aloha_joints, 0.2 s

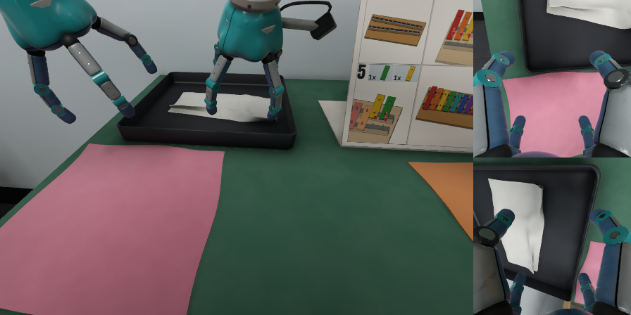R joints 76 19 -67 89 57 -87 -54, 491 17 94, 33 8 -94, -68 71 -18, 116, tips 0 -65 123, 65 0 123, 0 65 123, -65 0 124. L joints 58 62 -56 122 -109 78 23, 439 207 110, 26 -18 -95, 63 -71 31, 118, tips 0 66 123, 65 0 123, 0 -66 123, -66 0 123. Torso joints 444. Base. Head 4 40. Camera 162 6 226, 76 5 -64, 7 -100 0
[1.020, 1.078, -0.973, 2.125, -1.907, 1.369, 0.393, 0.93, 0.000, 0.066, 0.123, 0.065, 0.000, 0.123, 0.000, -0.066, 0.123, -0.066, 0.000, 0.123, 1.332, 0.331, -1.177, 1.546, 1.001, -1.510, -0.938, 0.92, 0.000, -0.065, 0.123, 0.065, 0.000, 0.123, 0.000, 0.065, 0.123, -0.065, 0.000, 0.124, 0.444, 0.000, 0.000, 0.000, 0.070, 0.698]

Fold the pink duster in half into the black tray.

[1.012, 1.125, -0.980, 2.162, -1.845, 1.364, 0.394, 0.93, 0.000, 0.065, 0.123, 0.065, 0.000, 0.123, 0.000, -0.065, 0.123, -0.065, 0.000, 0.124, 1.324, 0.302, -1.161, 1.578, 1.045, -1.546, -0.901, 0.93, 0.000, -0.065, 0.123, 0.065, 0.000, 0.123, 0.000, 0.065, 0.123, -0.065, 0.000, 0.124, 0.444, 0.000, 0.000, 0.000, 0.070, 0.700]
